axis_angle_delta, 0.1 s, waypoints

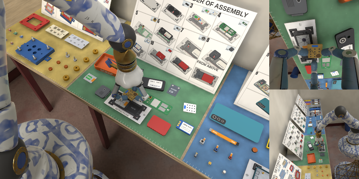R 446 7 37, 0 -12 -99, 86 -50 6, 35, tips 0 -26 133, 24 16 133, -19 11 131. Base. Camera 141 -272 647, 44 39 -81, 65 -76 -1

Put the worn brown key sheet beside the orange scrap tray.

position: 2.3 3.8 -0.4; rotation: 0.01 0.00 -1.00 7.1; gripper: 2.0; thumb: 0.0 0.3 -0.2; index: -0.3 -0.4 -0.2; middle: 0.0 0.0 0.0
base: 0.1 0.0 0.0
